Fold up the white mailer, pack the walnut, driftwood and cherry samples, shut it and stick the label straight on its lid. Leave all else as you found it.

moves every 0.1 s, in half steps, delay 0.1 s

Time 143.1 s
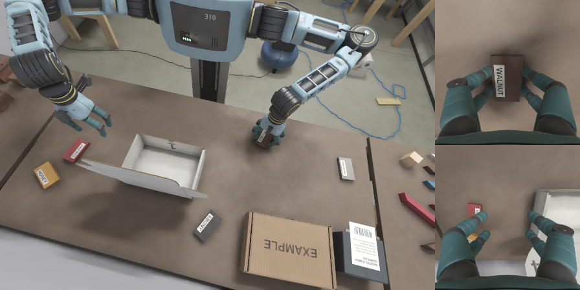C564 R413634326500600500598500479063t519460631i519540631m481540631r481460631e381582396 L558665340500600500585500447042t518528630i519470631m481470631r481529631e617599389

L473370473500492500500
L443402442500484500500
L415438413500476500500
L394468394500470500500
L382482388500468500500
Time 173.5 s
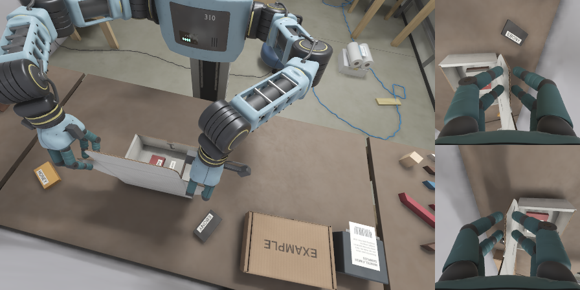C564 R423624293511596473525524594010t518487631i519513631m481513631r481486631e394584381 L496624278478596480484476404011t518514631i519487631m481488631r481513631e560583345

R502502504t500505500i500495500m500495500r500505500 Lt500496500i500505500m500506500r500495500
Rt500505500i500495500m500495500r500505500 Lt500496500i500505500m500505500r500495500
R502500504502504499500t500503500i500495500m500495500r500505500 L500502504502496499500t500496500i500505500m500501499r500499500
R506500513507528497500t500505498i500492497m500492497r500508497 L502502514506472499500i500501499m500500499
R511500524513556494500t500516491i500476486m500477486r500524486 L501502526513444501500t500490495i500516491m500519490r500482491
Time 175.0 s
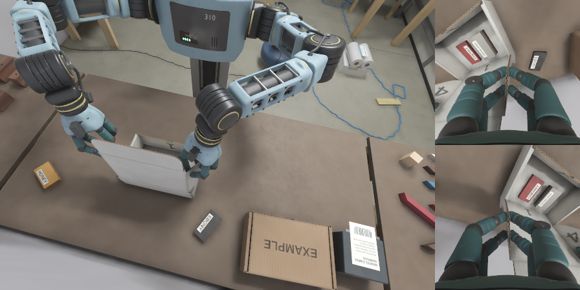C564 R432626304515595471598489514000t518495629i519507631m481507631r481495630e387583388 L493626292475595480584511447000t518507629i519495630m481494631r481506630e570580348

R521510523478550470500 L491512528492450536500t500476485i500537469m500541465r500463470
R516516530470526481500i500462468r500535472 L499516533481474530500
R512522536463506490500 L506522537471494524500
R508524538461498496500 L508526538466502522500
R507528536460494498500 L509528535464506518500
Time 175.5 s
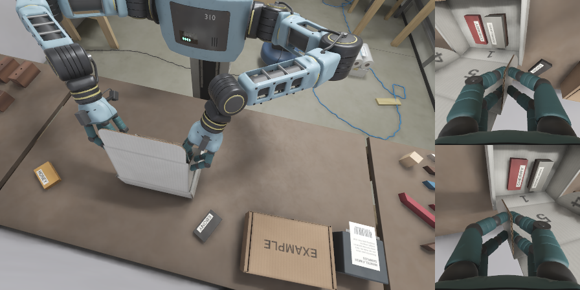C564 R436629309519584449596472491000t518495629i519507631m481508631r481495629e378587400 L491629298461584461591528469000t518506628i519494630m481493632r481505630e583582352

R507530534460492498500 L508530533464508518500e553524525
R508532532460492498500t500524485m500461467r500533474 L508532532464508518500t500477486i500538468r500465472
R508532532460492498500 L506534532464508518500e547550521
R507534530461492500500 L505536531464510518500e547580521
R508534527462492499500 L506534528465508515500
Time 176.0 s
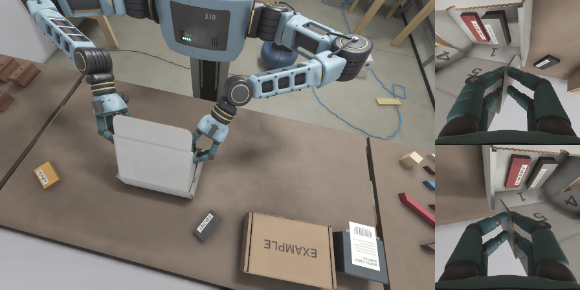C564 R437636316522565427596471504000t518495629i519507631m481508631r481496629e371594412 L493636304450565443586529457000t518506628i519494631m481493632r481505629e594591357

R506524519473492499500t500523486i500461467m500460466 L504524520474506511500e529582520
hold
Lt500478487i500539467
hold
hold
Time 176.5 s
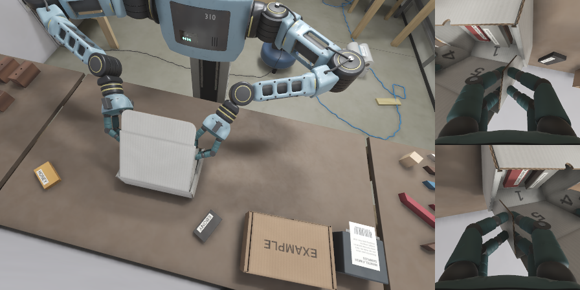C564 R437639318525554419595472511000t518495629i519508631m481508631r481496629e370598416 L493639307444553437583528451000t518506628i519494631m481493632r481505629e598601360

R503498503t500518490i500468477m500467476r500526483
R502498504t500506497i500488494m500487494r500510495e499508498
R502496504t500499500i500501500m500501500r500499500e498510501 Li500539466m500542463r500465473
R501496502t500497500i500503500m500503500r500497500e498510501
R501496502t500495500i500504499m500505499r500496500
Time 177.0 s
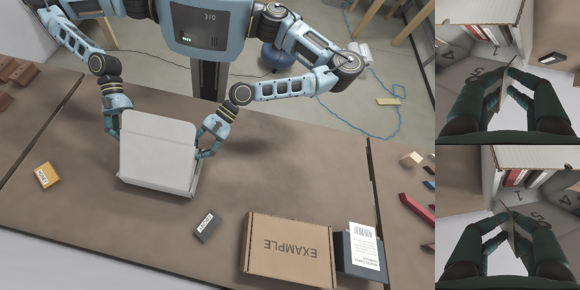C564 R437639319526554420595472512001t518493629i519510632m481510632r481493629e369599417 L493639307444554437582528451000t518506628i519494631m481493632r481505629e598601360

R498494505t500489501i500509499m500510499r500490501
R496480526t500487501i500508499m500508499r500488501
R490466546499494498500t500488502i500505500m500505500 L500500500
R462466552502480499500t500497501m500501500r500496501 Lt501479488r500466474
R429472543502464499500t500502501
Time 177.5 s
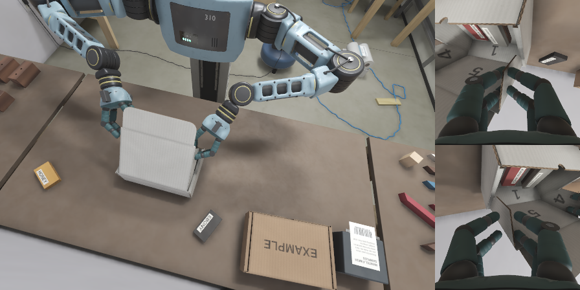C564 R435635325529554421595472516023t518479631i519518631m481521632r481481630e368599425 L493639307444554437582528450000t518506628i519494631m481492632r481504629e598601360

R423464530504452518500
R445442524509442544500m500490498
R482428523514432570500m500496499 Lt500479488i500539465m500543461
R504424524519428586500m500499500
R511422526519428592500
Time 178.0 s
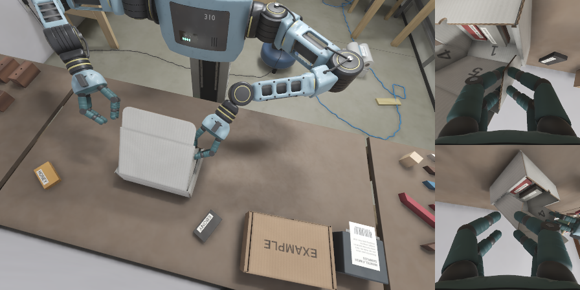C564 R426625331537572441585500553020t518482631i519518631m481518631r481482631e368596429 L493639307444554437582527450000t518506628i519494631m481492632r481504629e598601360

R511422526520428594500e523428400
R514424527520430594500
R518426525520432594500 Lr500467476
R544438515516442580500e558414404
R582454498510458561500e572418402
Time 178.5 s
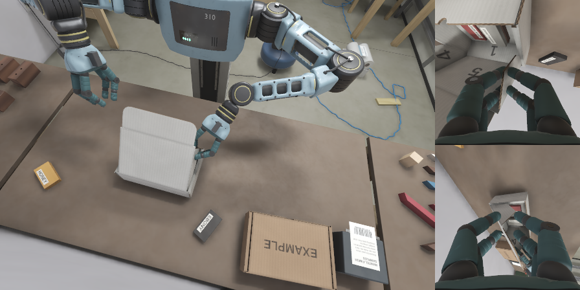C564 R429610337504593463536533587020t518482631i519518631m481518631r481482631e375580409 L493639307444554437582527450000t518506628i519494631m481492632r481504629e598601360

R615474484502474539500e583428402
R635490473496488519500e589444405
R639500469e594458412
R641504468493498503500e602466419 Lt500480489m500544460
R640504466492500501500e607472426
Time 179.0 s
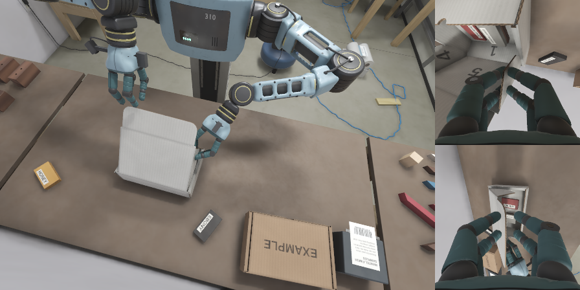C564 R455607331491592463519538590020t518482631i519518631m481518631r481482631e394568389 L493639307444554437582527450000t518506628i519494631m481492632r481504630e598601360

R641504468491500500500
R613502474493500499500
R568502485
hold
hold
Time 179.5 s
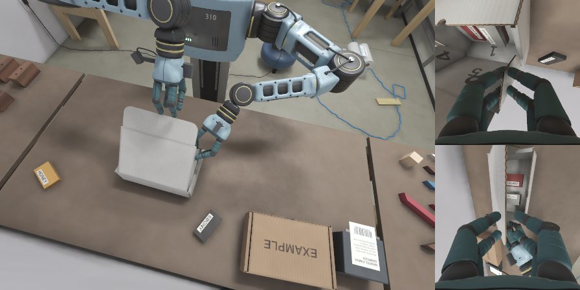C564 R476608326490591459519542589020t518482631i519518631m481518631r481482631e411564380 L493639307444554437582528450000t518506628i519494631m481492632r481504630e598601360

hold
hold
Lt501480490i500539464m500544459r500467476
Rt500502500i500499500m500498500r500501500
R497504499t500506500i500495500m500494500r500505500
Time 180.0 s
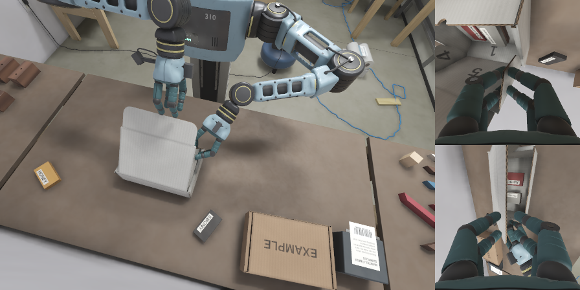C564 R476608326491591459519542589020t518482631i519518631m481518631r481482631e411564380 L493639307444554437582527450000t519507629i519494631m481492632r481504630e598601360

R496512495500504500500
R492520492500506500500t500506500i500495500m500494500r500505500
R493524490500506500500t500506500i500495500m500494500r500505500
R494520492t500506500i500495500m500494500r500505500
Rt500506500i500495500m500494500r500505500
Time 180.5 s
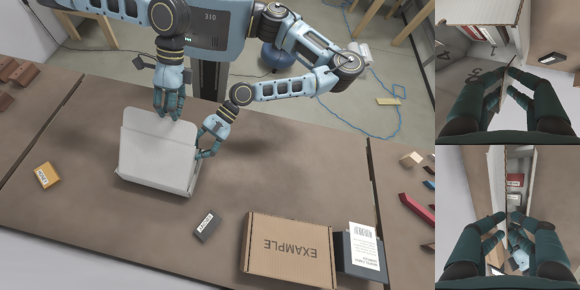C564 R475612324490591459522542588003t518492631i519511631m481509631r481489631e411566379 L493639307444554437582527450000t519507629i519494631m481492632r481504630e598601360

R497504499500502500500t501500500i500495500m500495500r500505500
R498502501i500495500m500499499r500505500 Lm500544458r500468477
Rt500503499i500498499m500496498r500501499
Rt500516493i500483491m500480489r500517491
Rt500525485i500469478m500466477r500531478 Lt500486493i500531477m500535473r500476485
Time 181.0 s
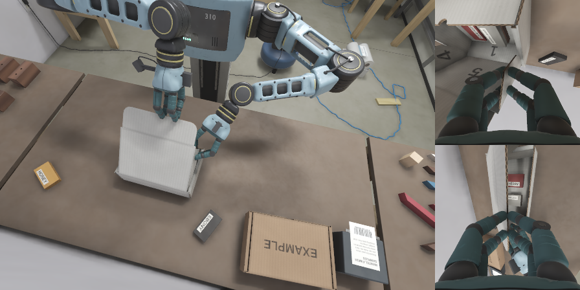C564 R475612324489591459522542588000t519494631i519507631m481507631r481494630e411566378 L493639307444554437582527450000t519507629i519494631m481492632r481504630e598601360

Rt500528481i500463471m500461469r500535472 L501498502500502500500t500496499i500510495m500512495r500493497
Rt500522486i500471479m500467476r500528479 L502498504t500501500i500499500m500499500r500501500e507512506
Rt500519489i500476484m500472481r500523485 L503496503501504502500t500503500i500497500m500497500r500503500
Rt500515492i500481488m500476486r500518489 L504496505499504503500t500505500i500494499m500494499r500506500
Rt500512494i500486492m500481490r500513493 L502496505499506503500t500521501i500479499m500480498r500522500e508508508
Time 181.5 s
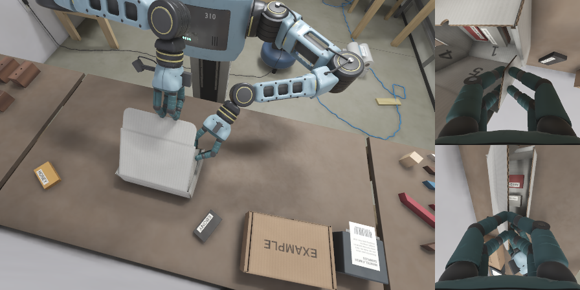C564 R475612324489591459522542588000t519496631i519505629m481506631r481496629e411566378 L494639307443554438581528449004t519510629i519490631m481488633r481508630e599602361

Rt500508496i500491496m500487494r500507496 L504494509t500534501i500469499m500468497r500531501e509514509
Rt500505498i500495498m500492496r500504498 L513480525500504500500t500532501i500468500m500469499r500533501e522512521
L528468533501508502500t500518500i500479500m500480499e536494537
R500504504497500499500 L551474517508520508500m500491500
R501506506496500500500 L568484485515532513500
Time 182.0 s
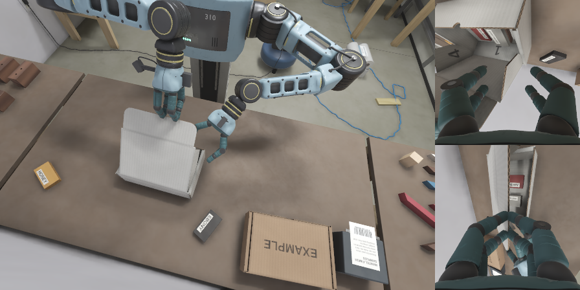C564 R475612324490591459522542588000t519496631i519506630m481506631r481494630e411567379 L498635311438554442578529444073t518545631i519456631m481455631r481544631e604602367

R503512512494500501500 L558490443523536512500
R504520518492500501500 L521484410534540502500e468496464
R504526524488500503500 L480482391543542494500
R502528525488500503500 L451480395548546490500
R503528527488500503500 L441480402547546488500
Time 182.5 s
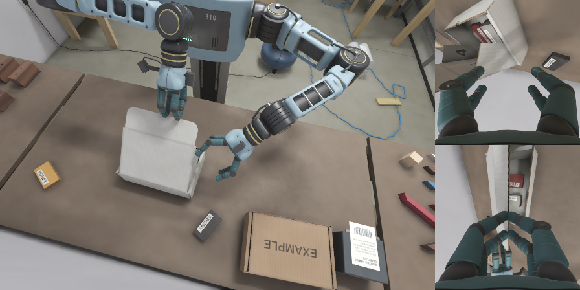C564 R476616327488587453522549585000t519496631i519506630m481506631r481494630e410566379 L502634294427565478560546434074t518545631i519455631m481454631r481545631e597601359

R504534529486500504500 L431490419535540489500
R506544532482500504500 L417508441518530492500
R507552536478500505500 L405524459504522494500
R508558538476500506500e520496491 L399534470494516496500
R507564536475500507500 L406544485492512497500
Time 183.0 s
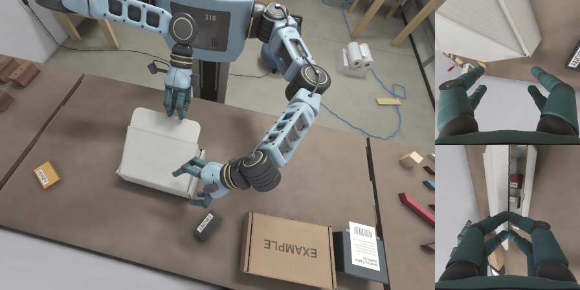C564 R477625334485579441519561577000t519497630i519505629m481506631r481494630e412566379 L485636280428570506546553429074t518545631i519455631m481454631r481545631e563602343

R507570534472500506500 L420552503493506499500
R507574530470500507500 L440552518
R506576528472500506500 L459544525
R505574522475500507500 L477530528
R504572518475500507500 L488520527
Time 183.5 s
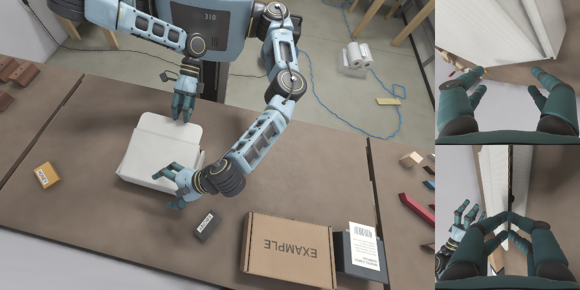C564 R479640339481565426516576563000t519497630i519504629m481506631r481494630e422569373 L472646283429570506544551426074t518545631i519455631m481454631r481545631e555605343

R504554514480500504500 L495510522
R501532508
hold
hold
R499500503
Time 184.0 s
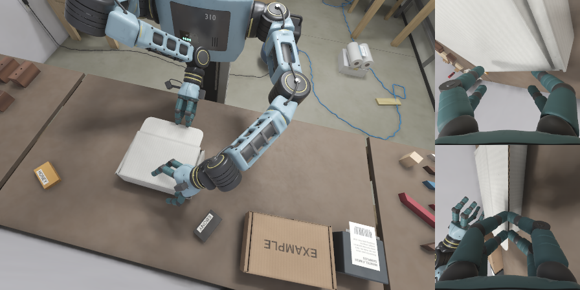C564 R479647341480557421514582556000t519497630i519505629m481506631r481494630e429573371 L471647285429570505544551426075t518546631i519455631m481454631r481545631e558606343

hold
R499504503498500501500
R499520503492500501500e522508495 L500500504500500500500t501499501
R500538504488500503500e539520489
R501548502485500505500
R500550500485500505500
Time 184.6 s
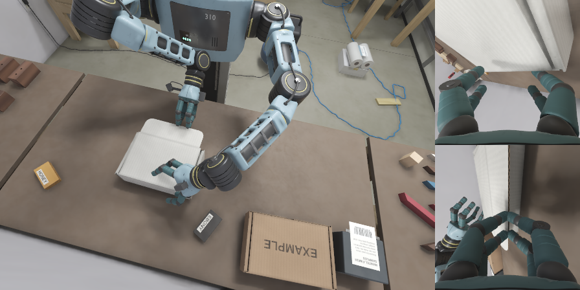C564 R479652341479552417513585551000t519497630i519504629m481506631r481494630e434575369 L472647285429570505544550426075t519546631i519455631m481454631r481545631e558606343

R498550495484500503500 Lt501498500
R497540493486500502500
R496514491492500501500
R496484491502500499500
R497464488507500497500 Lt500498500
